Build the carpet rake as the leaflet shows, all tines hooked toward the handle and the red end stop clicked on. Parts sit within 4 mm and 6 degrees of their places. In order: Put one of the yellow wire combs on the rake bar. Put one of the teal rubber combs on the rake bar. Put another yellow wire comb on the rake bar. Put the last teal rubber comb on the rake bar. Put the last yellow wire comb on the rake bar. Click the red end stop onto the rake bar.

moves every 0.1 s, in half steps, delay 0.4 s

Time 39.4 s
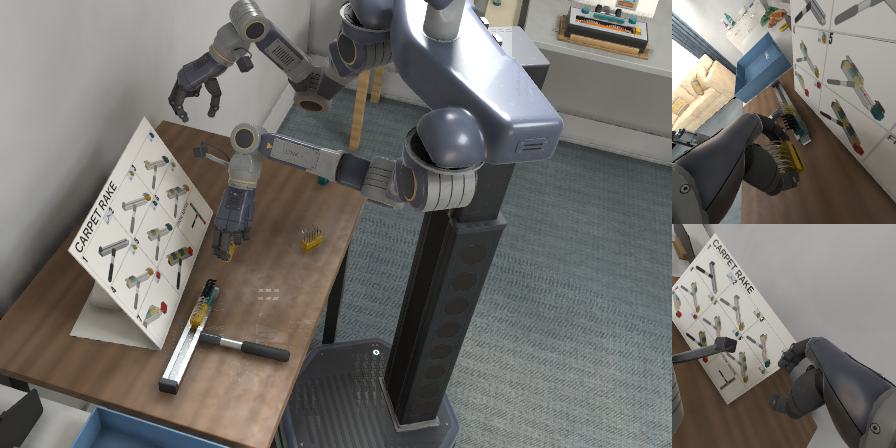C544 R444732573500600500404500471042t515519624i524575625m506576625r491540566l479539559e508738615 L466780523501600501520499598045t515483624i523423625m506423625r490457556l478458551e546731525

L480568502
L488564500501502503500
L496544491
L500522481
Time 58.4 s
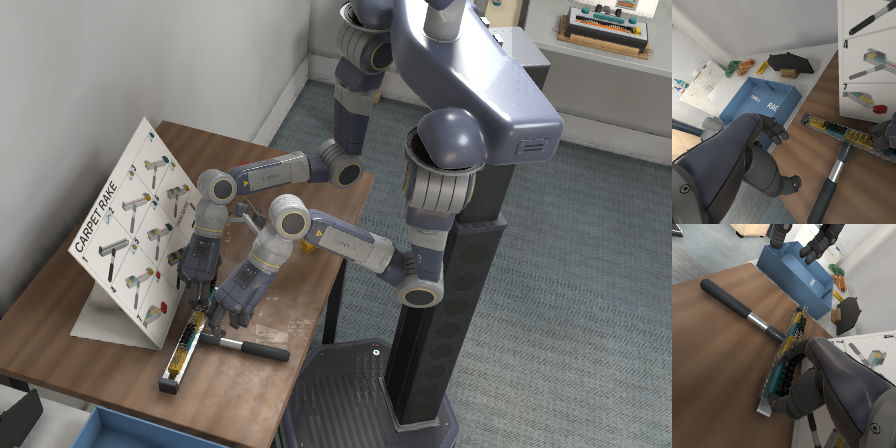C544 R457797501500600500478500402045t515517624i524577625m506578625r490543556l478542551e524754567 L475768462500600500569500573058t515490624i524417625m506417625r490460566l479461560e563754483

Rt500499500i500501500m500501500
Rt500498500i500502500m500502500
Rt500498500i500503500m500503500
hold
R502494501t500496500i500504500m500504500 L502500497500502500500
R503464499t500496500m500505500r500499502l500499501 L501500482500510500500
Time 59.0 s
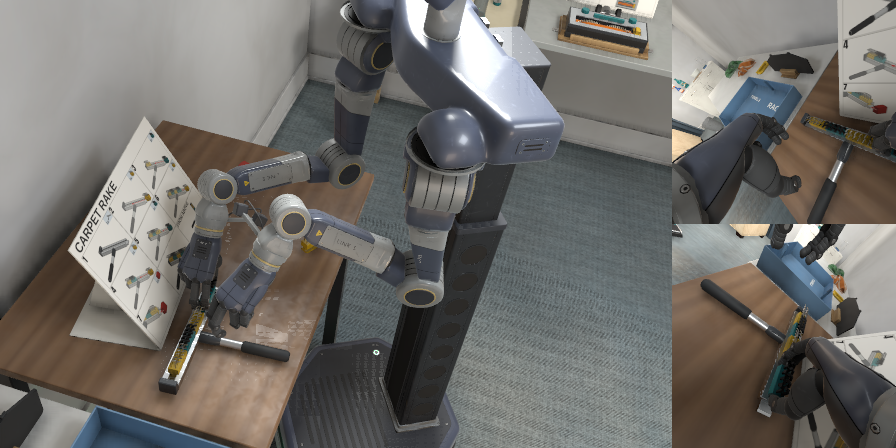C544 R457797501500600500478500402047t515516624i524578625m506578625r490543556l478542551e524754567 L475768463500600500569500573058t515490624i524417625m506417625r490460566l479461560e563754483

R501432498t500503500i500495500m501496500r500497510l501497509 L500498465500520500500
R504408493502498501500t500505500i500497500m501497500 L499496451500528500500
R510400487502492501500t500510499i499495500m500494499r500499506l501499505 L500496442500534500500
R522418471500480500500t500503500i500498500m500496500r500500503l500500502 L499496439500536500500
